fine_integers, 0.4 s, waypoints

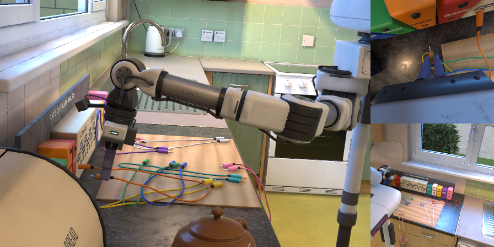R 821 268 77, 18 1 -98, 0 -100 -1, 10. Base. Camera 705 1407 456, -4 -97 -22, -100 3 7
82109,26804,7655,-31208,3,-2881,1048,0,0,0

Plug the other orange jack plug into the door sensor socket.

83880,26812,7002,-31210,3,-2878,0,-12,1,1
